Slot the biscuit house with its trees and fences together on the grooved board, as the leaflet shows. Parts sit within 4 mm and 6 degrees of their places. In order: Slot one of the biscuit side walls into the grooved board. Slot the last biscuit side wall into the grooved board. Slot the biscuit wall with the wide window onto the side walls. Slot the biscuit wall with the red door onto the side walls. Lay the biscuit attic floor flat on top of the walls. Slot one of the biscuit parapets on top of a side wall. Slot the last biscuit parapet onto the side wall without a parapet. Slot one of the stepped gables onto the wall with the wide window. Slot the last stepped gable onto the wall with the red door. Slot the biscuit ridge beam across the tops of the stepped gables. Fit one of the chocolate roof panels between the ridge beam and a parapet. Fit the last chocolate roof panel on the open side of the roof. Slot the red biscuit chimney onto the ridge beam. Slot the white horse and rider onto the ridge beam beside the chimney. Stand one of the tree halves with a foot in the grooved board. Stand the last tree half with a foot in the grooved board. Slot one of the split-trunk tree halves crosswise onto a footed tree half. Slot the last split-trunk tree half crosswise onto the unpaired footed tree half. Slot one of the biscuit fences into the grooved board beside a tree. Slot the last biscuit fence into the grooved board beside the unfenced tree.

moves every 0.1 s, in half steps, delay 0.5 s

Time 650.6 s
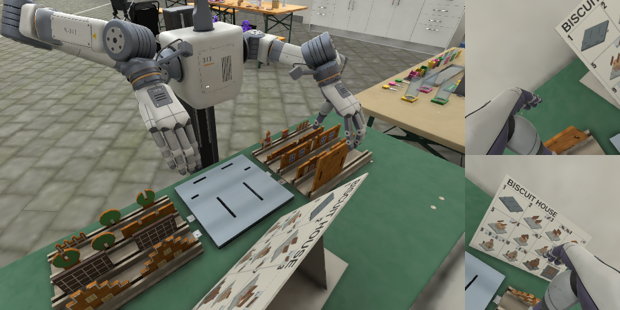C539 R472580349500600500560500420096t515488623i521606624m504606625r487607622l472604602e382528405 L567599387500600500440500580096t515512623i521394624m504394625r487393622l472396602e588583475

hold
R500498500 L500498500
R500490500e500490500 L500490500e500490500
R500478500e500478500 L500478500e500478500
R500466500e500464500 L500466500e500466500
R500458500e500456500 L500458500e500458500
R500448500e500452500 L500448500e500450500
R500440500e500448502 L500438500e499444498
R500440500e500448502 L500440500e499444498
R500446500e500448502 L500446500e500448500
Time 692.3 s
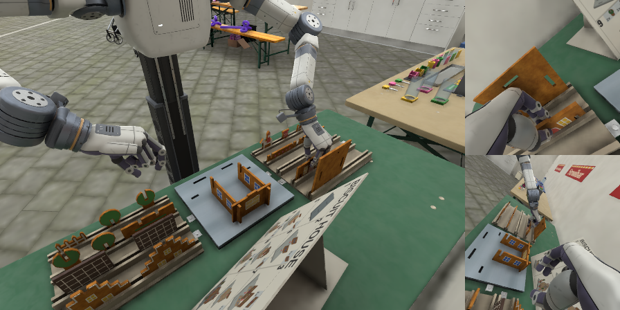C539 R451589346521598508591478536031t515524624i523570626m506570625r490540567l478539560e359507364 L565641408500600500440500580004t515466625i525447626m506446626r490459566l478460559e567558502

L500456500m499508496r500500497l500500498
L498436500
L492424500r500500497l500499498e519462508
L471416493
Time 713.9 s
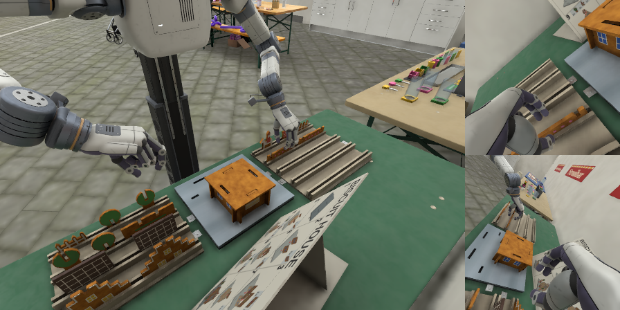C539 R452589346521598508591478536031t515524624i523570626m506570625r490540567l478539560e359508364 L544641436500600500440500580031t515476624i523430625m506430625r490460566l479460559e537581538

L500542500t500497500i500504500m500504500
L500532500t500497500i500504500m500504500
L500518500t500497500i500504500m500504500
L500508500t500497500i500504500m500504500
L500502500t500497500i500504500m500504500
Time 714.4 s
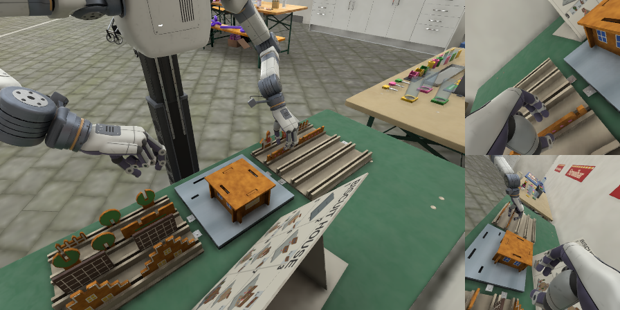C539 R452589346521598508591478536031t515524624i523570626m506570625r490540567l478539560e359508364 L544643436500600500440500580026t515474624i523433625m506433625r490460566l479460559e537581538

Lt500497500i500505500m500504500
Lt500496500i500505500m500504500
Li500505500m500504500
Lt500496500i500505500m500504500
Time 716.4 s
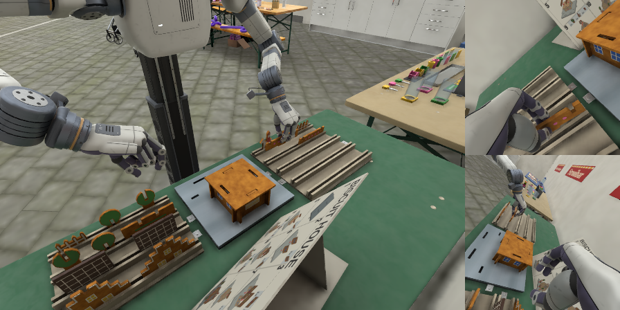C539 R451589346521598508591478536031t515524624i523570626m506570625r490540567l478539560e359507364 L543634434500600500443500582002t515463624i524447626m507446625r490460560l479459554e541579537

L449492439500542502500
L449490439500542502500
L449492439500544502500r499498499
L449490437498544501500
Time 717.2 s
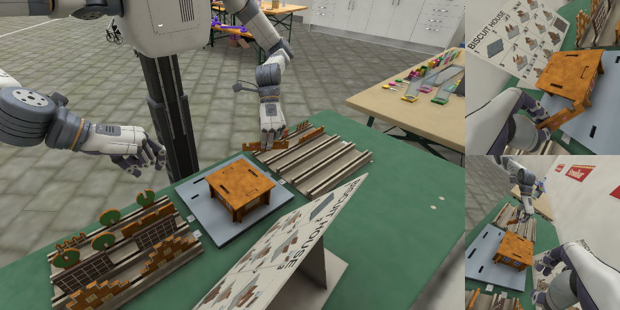C539 R452589346521598508591478536031t515524624i523570626m506570625r490540567l478539560e359507364 L523624410499600501497499600002t515463624i524447626m507446625r490458556l478458551e547581513

L449490437498544501500
L449490437498544501500
L447490436500544500500
L447490438500542500500
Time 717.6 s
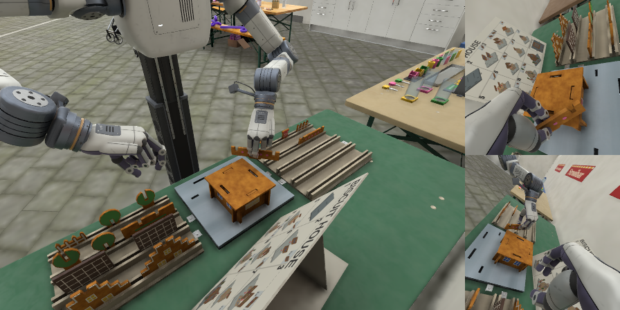C539 R452589346521598508591478536031t515524624i523570626m506570625r490540567l478539560e359507364 L513622398499600501526500597002t515463624i524447626m507446625r490457556l478458551e548581498

L449494439500542500500
L451502439500542502500
L461514450500534502500
L474530469500522502500
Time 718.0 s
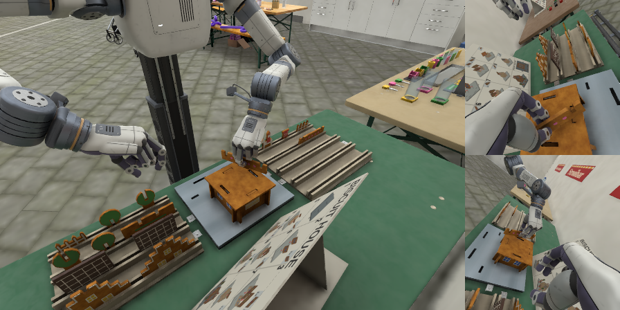C539 R452589346521598508591478536031t515524624i523570626m506570625r490540567l478539560e359507364 L505621388499600500549501587002t515463624i524447626m507446625r490457556l478458551e547579482

L491532488498510500500
L499520498
hold
hold
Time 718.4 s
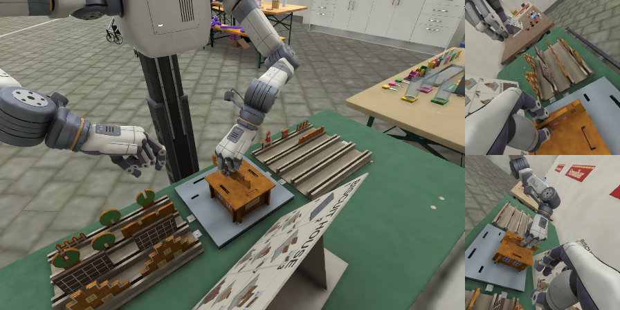C539 R452589346521598508591478536031t515524624i523570626m506570625r490540567l478539560e359507364 L494620375499600501574501568002t515463624i524447626m507446625r490457556l478458551e541575465

hold
L500502502499496504500
L499506504496492507500
L501512504496494507500
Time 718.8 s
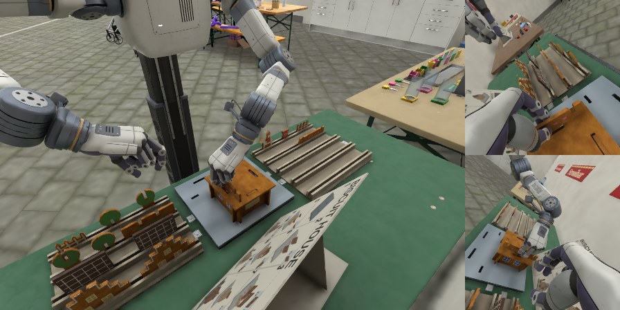C539 R451589346521598508591478536031t515524624i523570626m506570625r490540567l478539560e359507364 L491625370498600500580501560002t515463624i524447626m507446625r490457556l478458551e537575460

L501514502
L500518500
L498518500t503484495
hold
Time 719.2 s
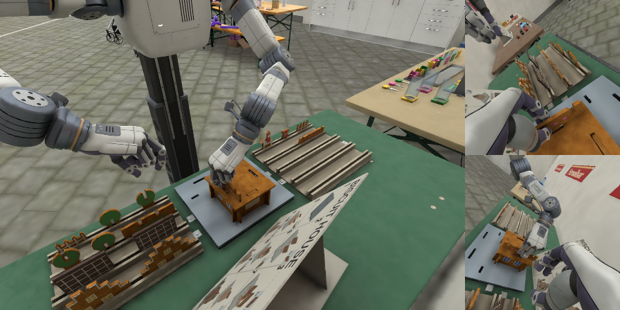C539 R451589346521598508591478536031t515524624i523570626m506570625r490540567l478539560e359507364 L490625371498600500580502560002t515463624i524447626m507446625r490457556l478458551e537575460

hold
hold
Lt502488496i498507497m499506497
Lt501496499i499502499m500502499
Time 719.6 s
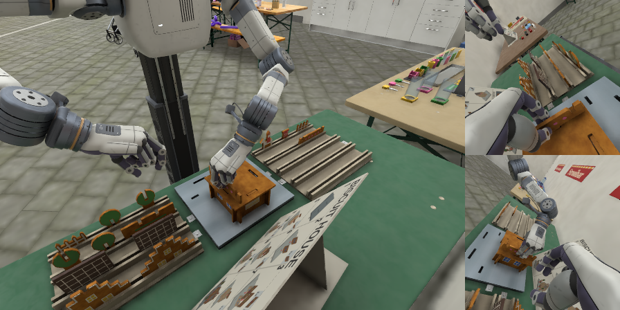C539 R452589346521598508591478536031t515524624i523570626m506570625r490540567l478539560e359507364 L490627371494600498578505562002t515463624i524447626m507446625r490457556l478458551e536577463

L500500500t500501500i500499500m500499500
Lt500503500i500497500m500497500
Lt500505500i500495500m500495500
L500498500t500514500i500484500m500485500r500502504l501502504
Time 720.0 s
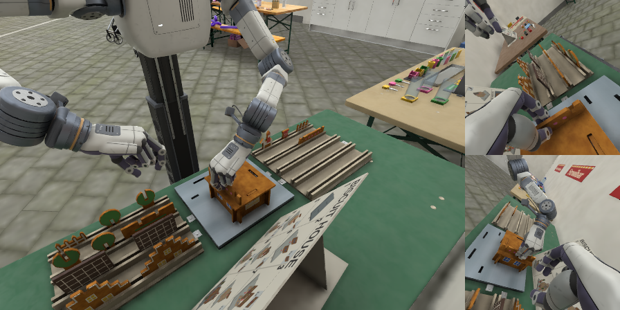C539 R451589346521598508591478536031t515524624i523570626m506570625r490540567l478539560e359507364 L490628371495600498578505562002t516463624i524446626m507446625r490457556l478458551e536578463

L500480500t500510500i500486500m500487500r500501503l500501503
L501458502i500491500r500502506l501502505
L512438511500494500500i500498500r500501504l500500503
L527438527502486500500r500500504l500500503
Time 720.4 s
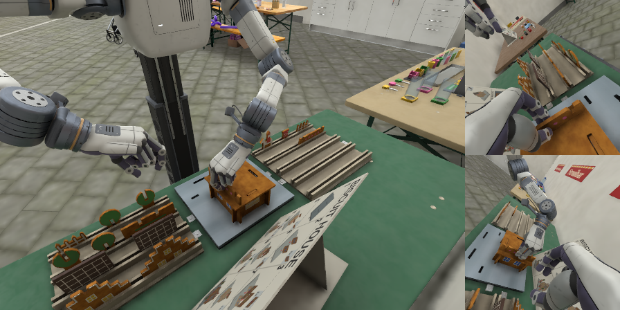C539 R451589346521598508591478536031t515524624i523570626m506570625r490540567l478539560e359507364 L490628371495600498578505562006t515465624i524445626m507444625r490457556l478458551e536577463

L550462551502476500500r500500502l500500502
L569492572502466500500r500500502
L581514585502460500500r500500502l501500501
L582518587502458500500r500500502l501500501
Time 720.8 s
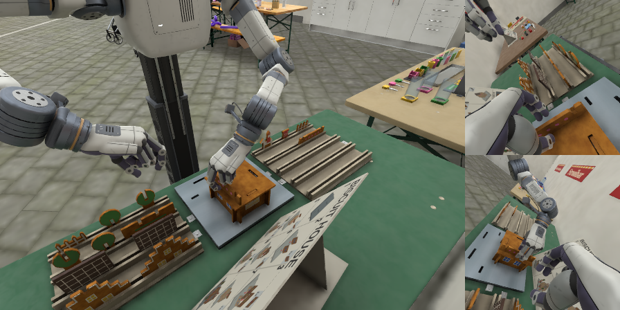C539 R452589346521598508591478536031t515524624i523570626m506570625r490540567l478539560e359507364 L490625371495600498578505562031t515476624i524430626m507430625r490458560l478460554e537577463

L582520587502458499500
L583520585502458499500r500501501l500501501e533492615
L583520585502460499500
L583520585502460499500
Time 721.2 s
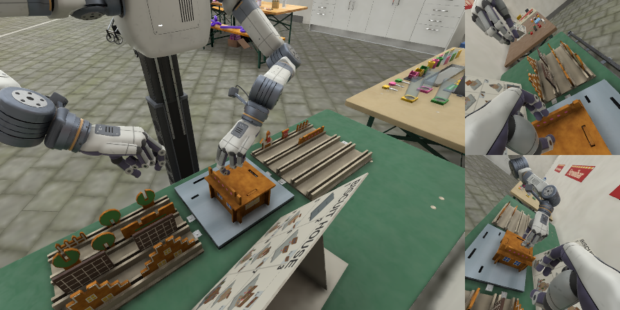C539 R451589346521598508591478536031t515524624i523570626m506570625r490540567l478539560e359508364 L498617379495600498569505572032t515476624i524430626m507430625r490459564l478460558e545576473

L583520585502460499500
L583520585502458499500
L583518585502458499500l501500500
L583520585502458499500
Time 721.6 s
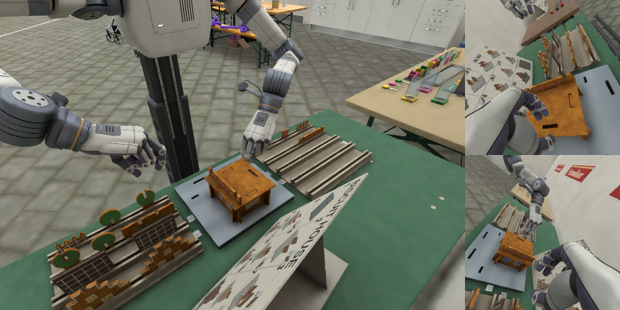C539 R452589346521598508591478536031t515524624i523570626m506570625r490540567l478539560e359508364 L512620394496600498549504587032t515477624i524430626m507430625r490459566l479460559e552577495

L583518585500460498500
L582520587502460499500
L582520587502458499500
L583520585502458499500
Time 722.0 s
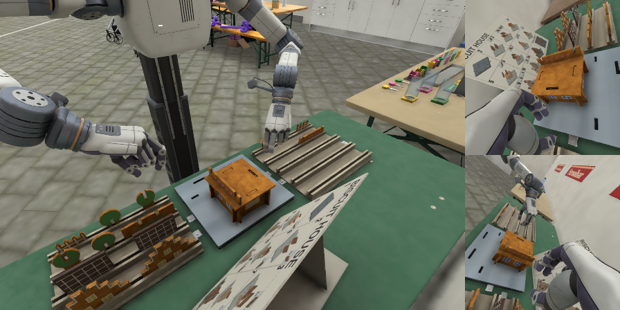C539 R452589346521598508591478536031t515524624i523570626m506570625r490540567l478539560e359508364 L530624412497600498521502598032t515477624i524430626m507430625r490460566l478461559e555573516

L583520585502458499500
L583518583502460499500
L583520585502458499500
L583520583500460498500
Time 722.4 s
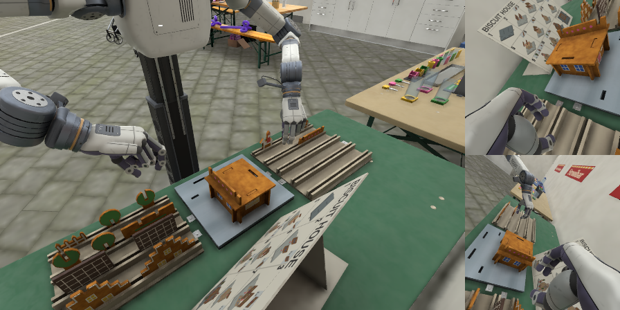C539 R452589346521598508591478536031t515524624i523570626m506570625r490540567l478539560e359508364 L546628428498600498494502600032t515477624i524430626m507430625r490460566l479461559e555566534

L577526582500460498500
L571530572502466499500
L546538550502476499500
L523538524
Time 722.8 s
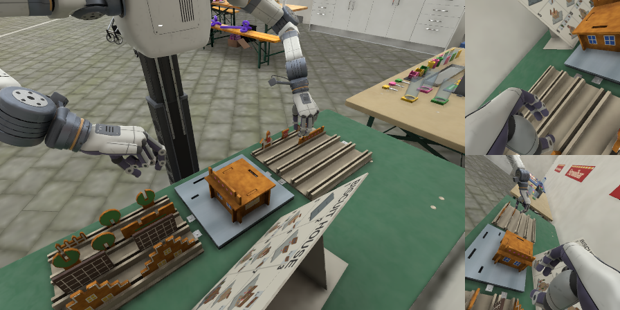C539 R451589346521598508591478536031t515524624i523570626m506570625r490540567l478539560e359508364 L559631442499600499470500596032t515477624i524430626m507430625r490460566l479461559e554557546

L504528507500496500500
L502512500
hold
hold
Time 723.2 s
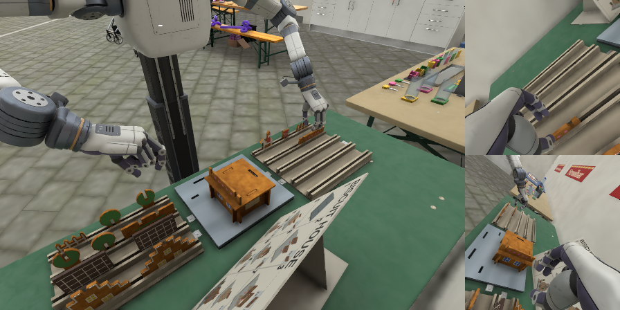C539 R452589346521598508591478536031t515524624i523570626m506570625r490540567l478539560e359508364 L576636460500600500444500583032t515477624i524430626m507430625r490460566l479461559e552551554

hold
L500518498t500496500i500506499m499504500
L500536498
L499546498t500496500i500505500m500504500
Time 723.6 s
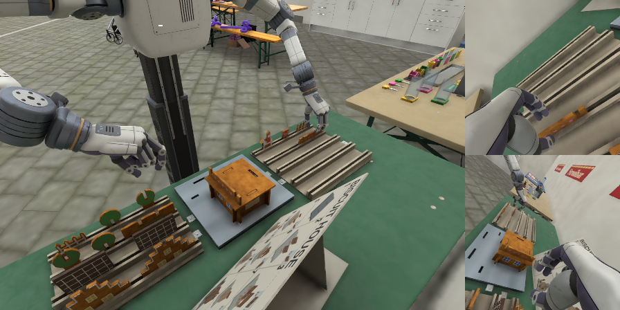C539 R452589346521598508591478536031t515524624i523570626m506570625r490540567l478539560e359508364 L579641463500600500440500580032t515477624i524430626m507430625r490460566l479461559e550554554

L500538498t499496500i500504500m500504500
L498526500i500504500m500504500
L500512500t500496500i500505500m500504500
Lt500496500i500504500m500504500
Lt500496500i500504500m500504500
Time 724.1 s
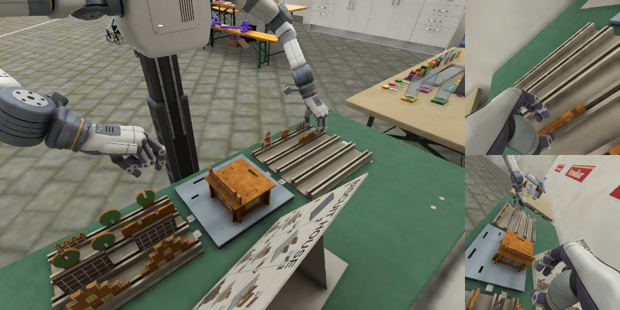C539 R451589346521598508591478536031t515524624i523570626m506570625r490540567l478539560e359508364 L579645463500600500440500580024t516473624i524435625m506433625r490460566l479461559e549556553

Lt500496500i500505500m500504500
Lt500496500m500504500
Lt500496500i500505500m500504500
Lt500501500i500501500m500504500
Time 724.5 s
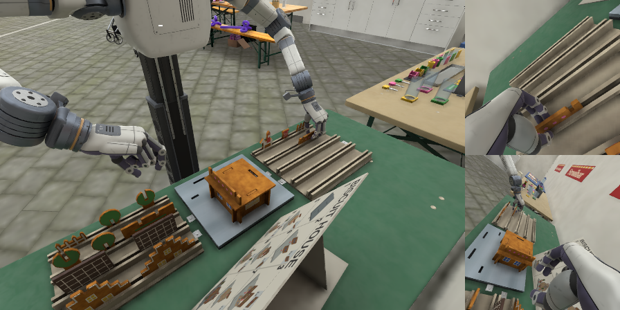C539 R452589346521598508591478536031t515524624i523570626m506570625r490540567l478539560e359508364 L579650462500600500440500580015t515469624i524440625m506438625r490460566l479461559e548561552

Lm500504501
Lm500502500
L500498502t501491498i499505499m500501499r500500499
L500492502t501485496i498508498m500504497r500500497l500500498
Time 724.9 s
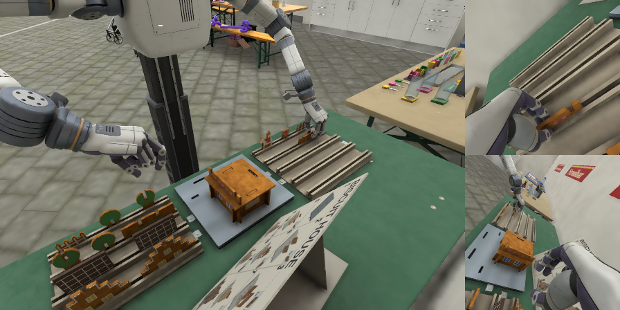C539 R452589346521598508591478536031t515524624i523570626m506570625r490540567l478539560e359508364 L579650462500600500440500580006t515465624i524445626m506443625r490460566l479461559e548561552

L500476500t502481494i498510497m499507496l501500497
L500456498t501484494i498510495m499508495r500500497
L495438495500504500500t501484494i497511495m499509495r500500497l501499497
L487430487502510500500i497510496m500508496r500500497
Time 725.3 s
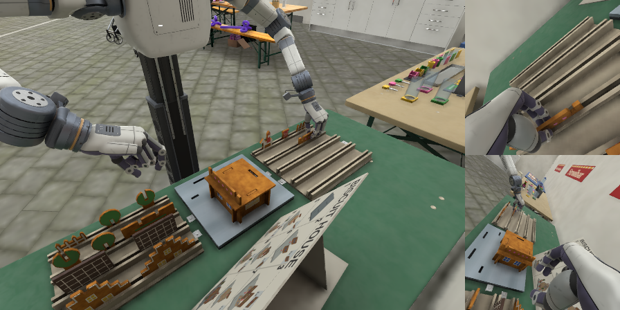C539 R452589346521598508591478536031t515524624i523570626m506570625r490540567l478539560e359508364 L579650462500600500440500580006t515466624i524445626m506446626r490460566l479461559e548561552

L469440466500522500500t502483494r500500497l500500498
L451456445500532500500r500499497l500500498
L440472432500540500500
L437478428500542502500r500499497l500499498
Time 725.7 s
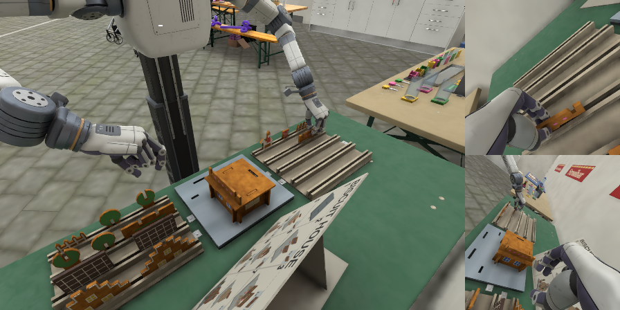C539 R452589346521598508591478536031t515524624i523570626m506570625r490540567l478539560e359508364 L579644462500600500440500580002t515463624i524447626m506446625r490460563l479461557e549558553

L437484430500542502500
L437484430500542502500
L437484430500544500500r500499499l500499499
L439484428500544500500
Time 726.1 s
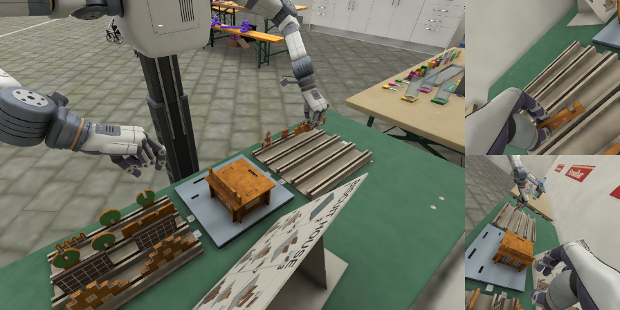C539 R451589346521598508591478536031t515524624i523570626m506570625r490540567l478539560e359508364 L573634455500600500453500588002t515463624i523447626m507446625r490459559l479460553e554551553

L437484428500544502500
L437484428500542502500r499499499
L437482430500542502500
L437484430498542501500
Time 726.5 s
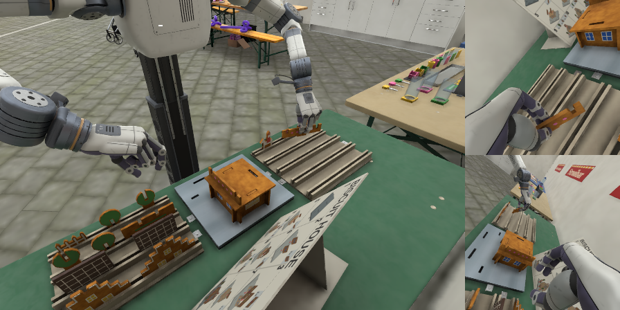C539 R452589346521598508591478536031t515524624i523570626m506570625r490540567l478539560e359508364 L561631442500600500479500598002t515463624i523447626m507446625r490459557l478460552e556555545

L437484430498542501500
L437484428500542500500
L437482428500542500500
L437484430500542502500
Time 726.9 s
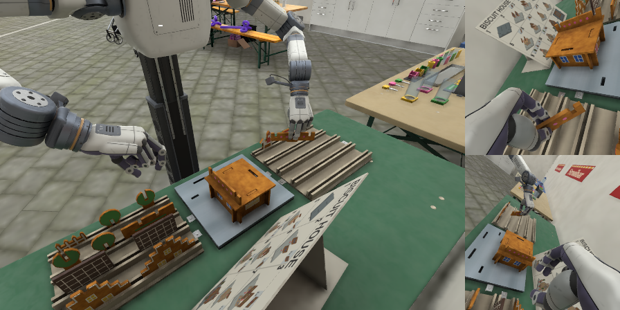C539 R452589346521598508591478536031t515524624i523570626m506570625r490540567l478539560e359507364 L549628428500600501507499600002t515463624i523447626m507446625r490458556l478459551e559561534

L437484430500542502500
L437484430500542502500
L437482428500542500500
L437484430500542500500
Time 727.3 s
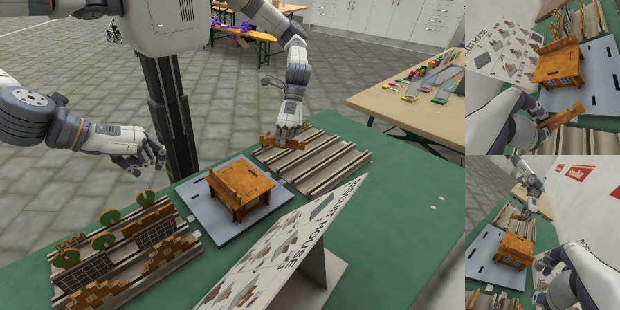C539 R452589346521598508591478536031t515524624i523570626m506570625r490540567l478539560e359507364 L537625415499600500534500594002t515463624i523447626m507446625r489457556l478459551e559567520

L438490430500542500500
L443502437500538502500
L461518456500526502500
L481532477498514500500
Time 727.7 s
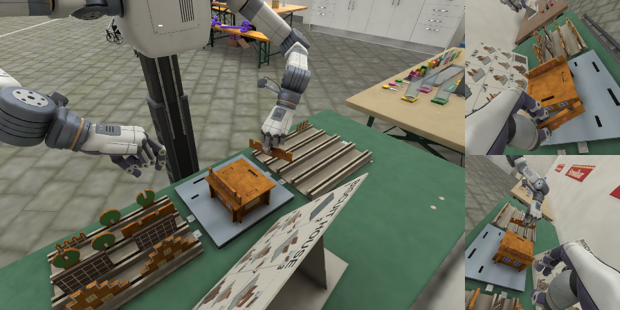C539 R452589346521598508591478536031t515524624i523570626m506570625r490540567l478539560e359507364 L526622403499600500556500583002t515463624i523447626m507446625r489457556l478459551e558571502

L497526495498504500500i498511496m499507497r500499500
hold
hold
L500500500
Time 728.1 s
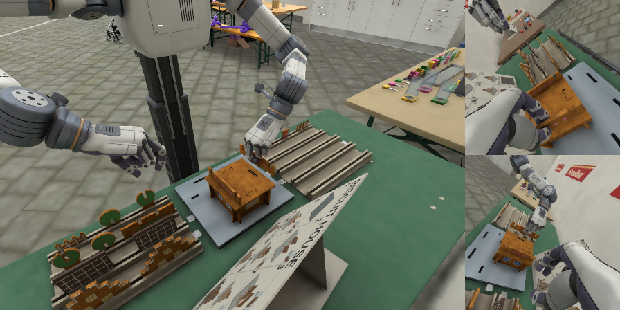C539 R452589346521598508591478536031t515524624i523570626m506570625r490540567l478539560e359507364 L515620390499600501576500565002t515463624i523447626m507446625r489457556l478459551e554572482

hold
L500502500502494500500
L500504502501486502500
L501508502501484504500
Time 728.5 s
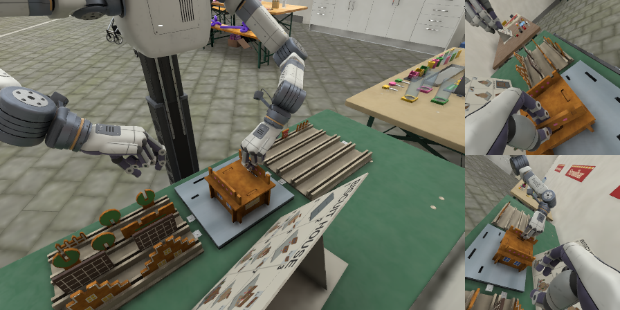C539 R452589346521598508591478536031t515524624i523570626m506570625r490540567l478539560e359508364 L512625387498600500580501560002t515463624i524447626m506445625r490457556l478459551e551574479

L500512502501490502500
L500516500
L498518500
L500516500
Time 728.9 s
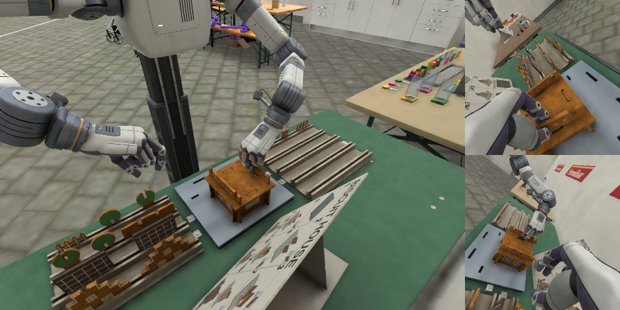C539 R451589346521598508591478536031t515524624i523570626m506570625r490540567l478539560e359508364 L512625387498600501579501562002t515463624i524447626m506445625r490457556l478459551e551574479

hold
hold
hold
hold
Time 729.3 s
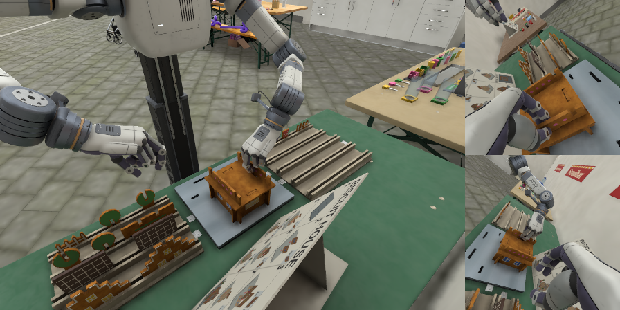C539 R452589346521598508591478536031t515524624i523570626m506570625r490540567l478539560e359508364 L512627388497600501575502566002t515463624i524447626m506445625r490457556l478459551e550575480

Lt504483494
R496500499
R493500496501502502500
R485500492501504504500
R480500489501506506500
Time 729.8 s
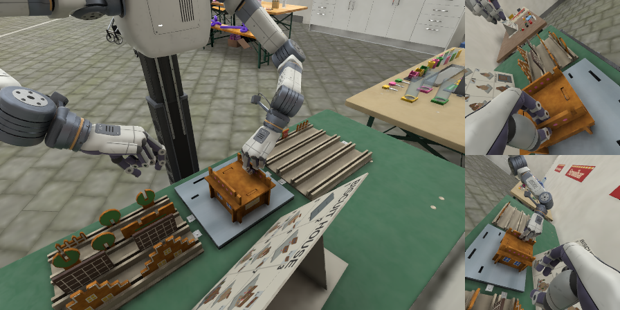C539 R451589346521598508591478536031t515524624i523570626m506570625r490540567l478539560e359508364 L512628388497600501575502566002t515463624i524447626m506445625r490457556l478459551e550576480

R474500488500508508500
R468500486500510510500e488488509
R460502486501512513500e485484513
R457502484501514515500
R451504482503516515500
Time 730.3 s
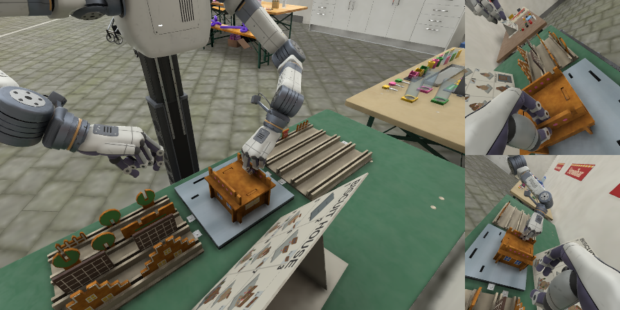C539 R451589346520598508591478535031t515524624i523570626m506570625r490540567l478539560e358507364 L512628388497600501575502566002t515463624i524447626m506445625r490457556l478459551e550576480

R449502482503518515500
R442506484505522515500
R442506486504524517500
R442510486504526517500
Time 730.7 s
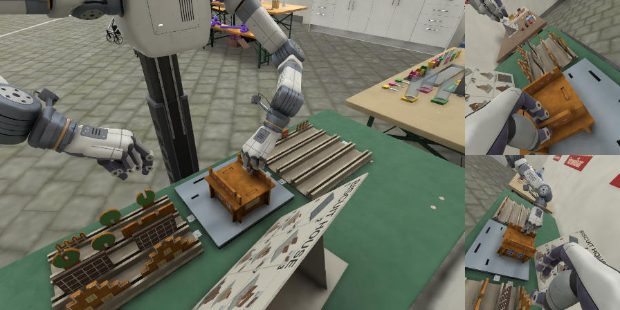C539 R444589343514599507594484529031t515524624i523570626m506570625r490540567l478539560e355505366 L512628388497600501575502566002t515463624i524447626m506445625r490457556l478459551e550575480

R444510487504526517500e472502524
R443514491505528515500e474506523
R446516493507530516500e474510523
R451522497507530514500e474518523
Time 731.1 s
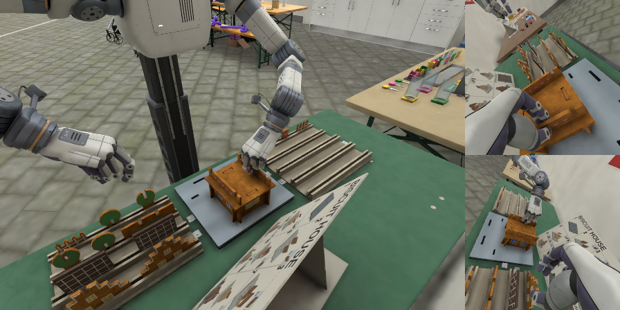C539 R434590340505600508598493517031t515524624i523570626m506570625r490540567l478539560e350505370 L512628388497600501575502566002t515463624i524447626m506445625r490457556l478459551e550576480

R457524498507530514500e474528523
R465526500507530512500e479530520
R473528502507532512500e481532518
R481532504507532512500e486536515
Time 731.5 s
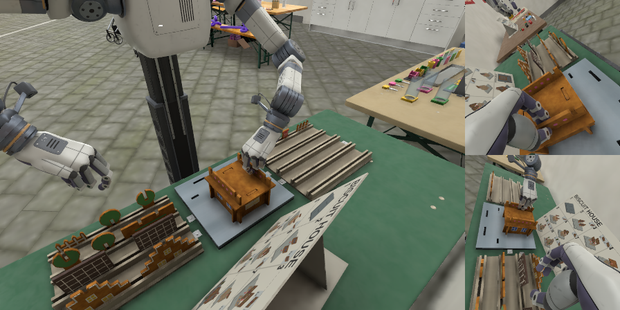C539 R422592338496599511600504500031t515524624i523570626m506570625r490540567l478539560e344506375 L512628388497600501575502566002t515463624i524447626m506445625r490457556l478459551e550576480

R491532504506530510500e489538510
R501534504506528510500e494544509
R511532505506528508500e500544502 Li497511495m499506497e500502502
R521532505504526507500e505542495
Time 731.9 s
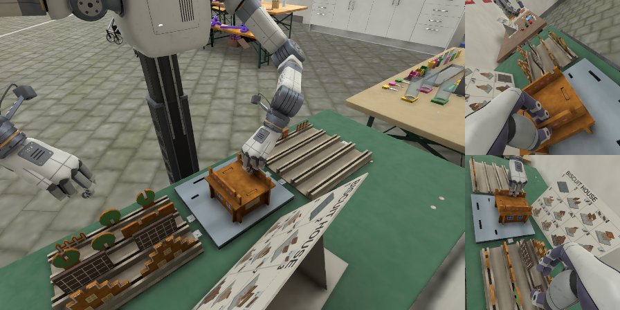C539 R414596338491598517597513480031t515524624i523570626m506570625r490540567l478539560e339510380 L512628388497600501575502566002t515463624i524447626m506445625r490457556l478459551e550575480

R533526500501526504500
R541528499501524504500
R544524498499522504500e518538486
R548518495497520503500e523532481
